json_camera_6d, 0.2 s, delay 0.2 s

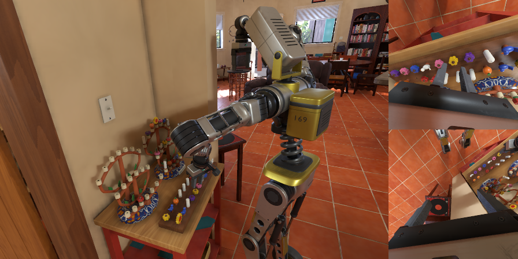R 247 -329 1099, 6 92 38, -72 30 -62, 110. L 13 251 977, -11 82 56, -78 28 -57, 31. Base. Camera 1456, -6 -92 -38
{"right": {"position": [0.247, -0.329, 1.099], "rotation": [0.689, 0.239, -0.684, -0.722, 0.300, -0.623], "gripper": 0.110}, "left": {"position": [0.013, 0.251, 0.977], "rotation": [0.621, 0.494, -0.609, -0.776, 0.279, -0.565], "gripper": 0.031}, "base": [0.000, 0.000, 0.000]}

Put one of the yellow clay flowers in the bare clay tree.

{"right": {"position": [0.247, -0.329, 1.099], "rotation": [0.689, 0.239, -0.684, -0.722, 0.300, -0.623], "gripper": 0.110}, "left": {"position": [0.008, 0.280, 0.997], "rotation": [0.628, 0.492, -0.604, -0.771, 0.282, -0.571], "gripper": 0.031}, "base": [0.000, 0.000, 0.000]}
